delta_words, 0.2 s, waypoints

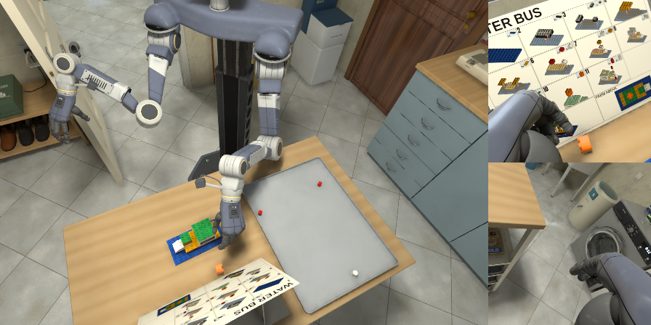R -594 804 700, 0 100 0, -36 0 -93, 96, tips 15 -12 123, 21 106 124, 4 106 125, -13 107 122, -28 104 102. L -49 855 308, -34 91 -24, -35 11 93, 29, tips 15 -15 125, 15 -74 125, 6 -44 74, -10 -40 66, -21 -39 59. Base. Camera 1845, 3 82 58, 100 -4 0

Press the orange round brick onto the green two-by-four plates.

R right 0 L right 7 down 10 near 14 tipnear 4 cw 2 tipleft 6 close 2t500498499i500498500m500500500r500500500l500500501 B500500500
